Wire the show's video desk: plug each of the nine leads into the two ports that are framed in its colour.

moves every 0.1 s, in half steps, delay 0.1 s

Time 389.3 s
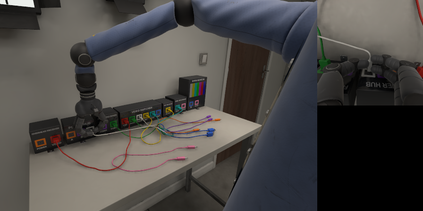C519 R422595428494600508420500440002t500486659i515510658m485512660e526464433

hold
hold
hold
R493498505t500523483i500484490m500478487
R491498508
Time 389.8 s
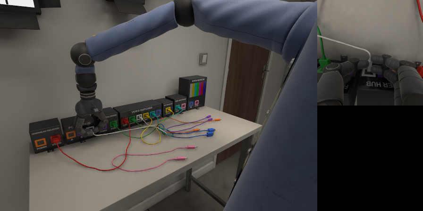C519 R422595428494600508420500440002t500486659i515510658m485512660e526464433

R489496511
R488494516
R489494514
R489494511
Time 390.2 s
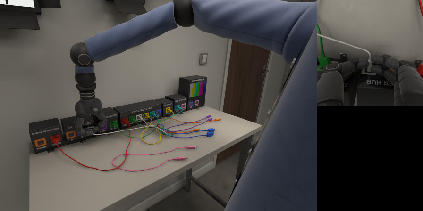C519 R421595429495600508420500440002t500486659i515510658m485512660e525465432

R489500511
R489504511
R492502507
R495500503
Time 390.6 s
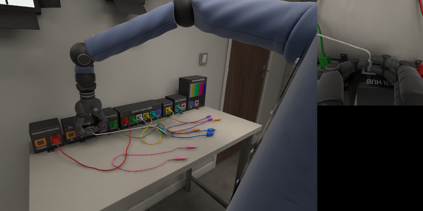C519 R421595429494600508420500440002t500486659i515510658m485512660e525465432

R496498502
hold
hold
Rt500521485i500486492m500480488
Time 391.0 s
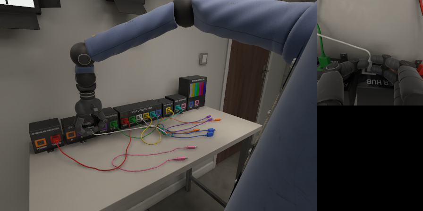C519 R421595429494599508420500440002t500486659i515510658m485512660e525465433

Rt500511492i500494497m500490494
Rt500499498i500505501m500502498
Rt500494500i500509502m500507500
Ri500510503m500507500
Rt500495501i500506502m500508501
Rt500498501i500502501m500508502
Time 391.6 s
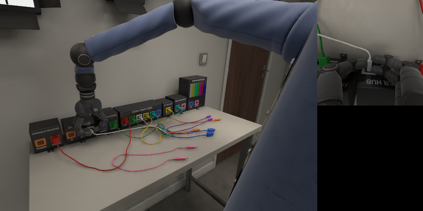C519 R421595430494599508420500440012t500481658i515517660m485514659e525465433

Rt500500501m500508502
R497486498t500498500i500502500m500510502
R502468491m500510502
R520452478501504498500m500509502
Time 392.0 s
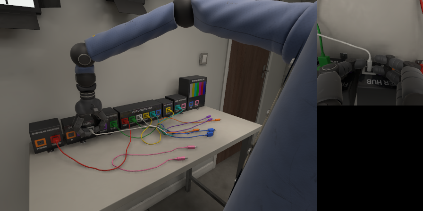C519 R421595430494599508420500440018t500479659i515520661m485519659e526465433

R549448457501508498500m500504501e535462507
R582460460500520500500m500497500e560468521
R610478487498536499500m500495499e583484537
R625494512498548499500m500495499e595504547
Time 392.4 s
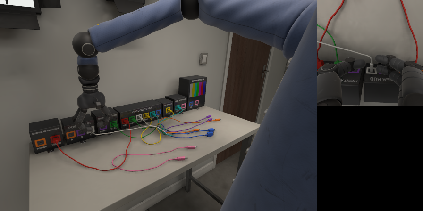C519 R430586424494599510416501446024t500477659i515521660m485526661e534457435

R627502526498552499500e601510546
R626504528498552499500e602512542
R626502528498552499500e601512536
R627502526498554499500e602512532
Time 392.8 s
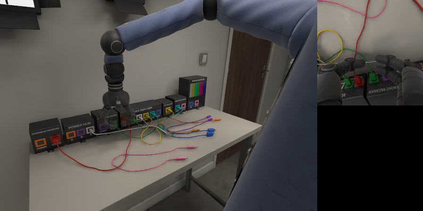C519 R456586428497599510402500479022t500477659i515521660m485522660e555457444

R627504529500554497500e605514529
R627504529500552497500e608514524
R626502530498552499500e615514519
R626502530500554497500e617516516
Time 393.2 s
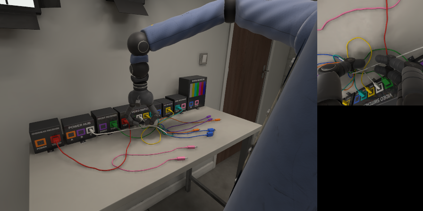C519 R483587435501599510401500517022t500477659i515521660m485522660e578459450

R625502529501552498500e617518510
R625502529501552498500e619518504
R626500528500552497500e618520499
R623504528498552499500e620522493
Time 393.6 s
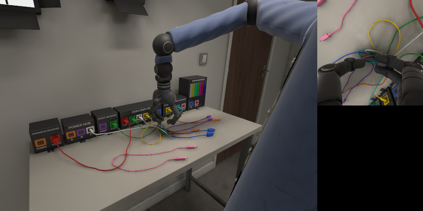C519 R510587442505599509415499553022t500477659i515521660m485522660e604462452

R622508529498552499500e617524487
R610514525501548498500
R594520520501542498500
R570522514500534497500
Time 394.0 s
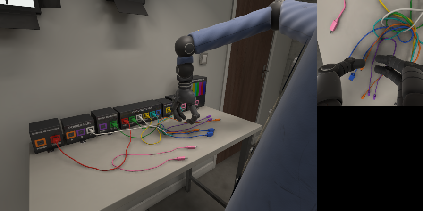C519 R535590448508600506440500580022t500477659i515521660m485522660e629467450

R545520510500524497500
R525514504501514498500
hold
hold
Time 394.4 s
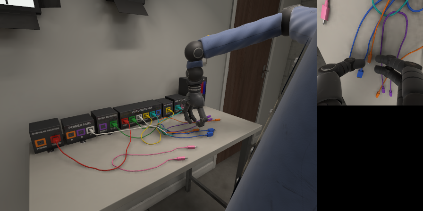C519 R547594451509599504457500590022t500477659i515521660m485522660e639472449

hold
R515500510500504500500
R533504523500510500500e536510490
R547510531500514500500e545516487
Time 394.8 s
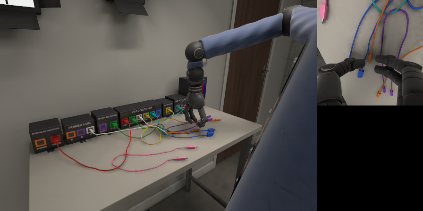C519 R548594452510599504458500591022t500477659i515521660m485522660e641472448

R547514531500514500500e543518488
R531528519
R512536507
R498534493
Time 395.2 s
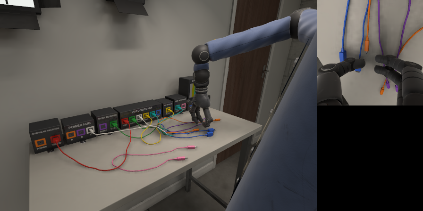C519 R557599458510599503466501594022t500477659i515521660m485522660e648475446

R492526484
R484514478
R475502473502502501500
R467500474e469498511
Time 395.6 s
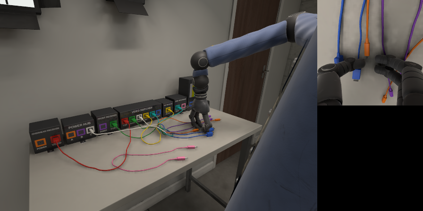C519 R556605456510599503466500594021t500477659i515520659m485522660e646478448

R463502479i500502501e460494512
R465504483
R473506486
R485504490t500503501i500498502m500496500
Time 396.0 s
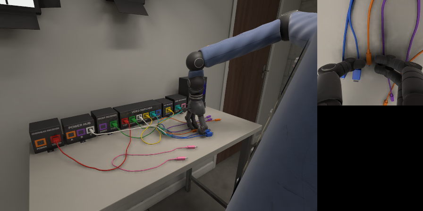C519 R549605452510599504467500594021t500478658i515520659m485522660e639477450

Rt500504501i500497502m500495500
Rt500504501m500495500
Rt500504500i500497501m500495500
Ri500497501m500495500
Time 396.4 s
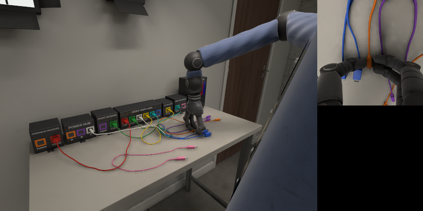C519 R547605451509599503467500594014t500481658i515517659m485517660e637477450

Rt500503500i500497501m500495500
Rt500498501i500497502m500501500
Ri500497502m500501500
Rt500507496i500496498m500493496
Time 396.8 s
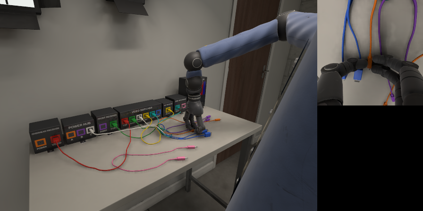C519 R547605451509600503467500594009t500483658i515514659m485514660e637477450

Rt500516491i500490495m500485493
Rt500522486i500485491m500480489
Rt500521487i500485492
Ri500485492
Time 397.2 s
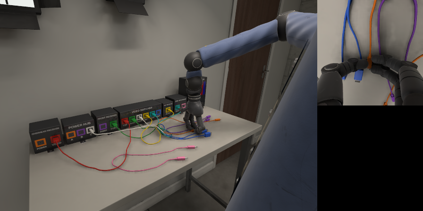C519 R547605451509600504467500594005t500485657i515512658m485512659e637477450

Rt500521487i500484492m500481489
hold
Rm500481489
Rt500515491i500489495m500486493
Rt500504497i500498499m500497497
Rt500496501i500505502m500505500
Rt500495501i500506502m500506500
